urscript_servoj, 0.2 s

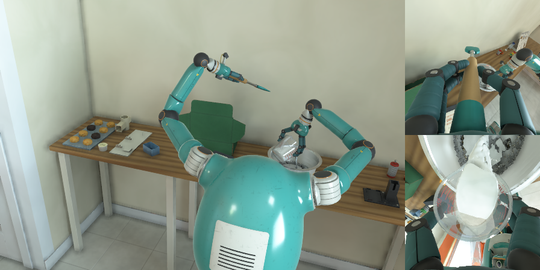R joints 102 53 -54 88 -75 92 1, 519 -65 205, -5 35 -93, -51 -81 -28, 94, tips 0 -56 146, 12 57 147, -12 54 147. L joints 97 72 -11 93 -85 85 -70, 548 215 503, 65 -61 -46, -59 -78 22, 11, tips 0 15 145, 12 -14 146, -12 -13 146. Torso joints 433. Base. Camera -1079 -153 1027, 85 28 -45, 33 -94 3
servoj([1.7846, 0.9188, -0.9340, 1.5403, -1.3018, 1.6073, 0.0225]) # right
rq_move(65) # right
set_thumb([0.000, -0.056, 0.146]) # right
set_index([0.012, 0.057, 0.147]) # right
set_middle([-0.012, 0.054, 0.147]) # right
servoj([1.6904, 1.2531, -0.1992, 1.6287, -1.4827, 1.4813, -1.2144]) # left
rq_move(233) # left
set_thumb([0.000, 0.015, 0.145]) # left
set_index([0.012, -0.014, 0.146]) # left
set_middle([-0.012, -0.013, 0.146]) # left
set_torso([0.433])
set_base([0.000, 0.000, 0.0000])

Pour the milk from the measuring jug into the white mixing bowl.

servoj([1.7631, 0.9147, -0.9170, 1.4887, -1.2571, 1.6060, 0.0116]) # right
rq_move(95) # right
set_thumb([0.000, -0.020, 0.142]) # right
set_index([0.012, 0.028, 0.146]) # right
set_middle([-0.012, 0.025, 0.145]) # right
servoj([1.6873, 1.2545, -0.1968, 1.6312, -1.4818, 1.4795, -1.2138]) # left
rq_move(254) # left
set_thumb([0.000, -0.016, 0.127]) # left
set_index([0.012, 0.016, 0.128]) # left
set_middle([-0.012, 0.009, 0.136]) # left
